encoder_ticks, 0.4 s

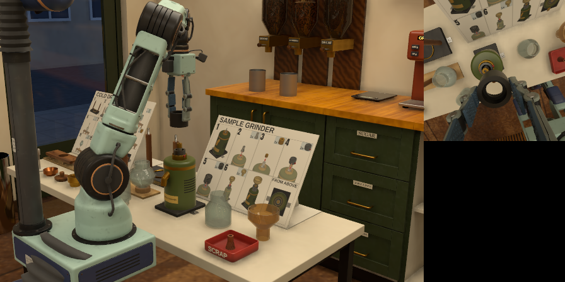R joints 20 24 63 84 -21 86 -133, 456 201 327, -1 0 -100, -7 -100 0, 57. Torso joints 245. Base. Camera -605 -959 656, 70 67 -26, 69 -72 0
2279,2321,2768,2999,1807,3025,531,57,245,0,0,2048

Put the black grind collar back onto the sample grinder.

2249,2391,2778,3020,1740,2975,399,49,245,0,0,2048
